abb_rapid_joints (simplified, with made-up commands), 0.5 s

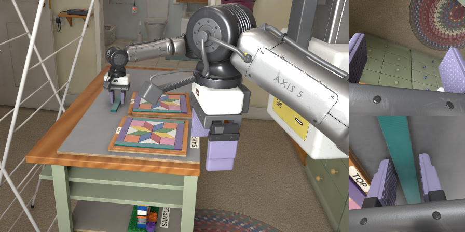R joints 81 63 -88 78 88 -83 -63, 555 -500 886, 0 0 -100, 98 -21 0, 32. L joints 115 68 -87 111 110 -111 47, 419 368 1156, 0 0 -100, 0 -100 0, 94. Torso joints 270. Base. Camera 563 834 1419, -16 -90 -41, -99 16 5
T_ROB_R: MoveAbsJ [81.1,63.1,-88.1,78.0,87.6,-83.3,-63.1], v10, fine, tool0;
T_ROB_R: g_MoveTo 31.7;
T_ROB_L: MoveAbsJ [115.3,67.6,-86.7,111.0,109.5,-111.0,47.3], v10, fine, tool0;
T_ROB_L: g_MoveTo 94.0;
Set_torso [269.8];
Set_base [0.0,0.0,0.0];

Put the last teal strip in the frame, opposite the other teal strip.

T_ROB_R: MoveAbsJ [81.1,63.0,-88.0,77.9,87.6,-83.3,-63.1], v10, fine, tool0;
T_ROB_R: g_MoveTo 19.5;
Set_base [-0.1,-0.2,0.0];
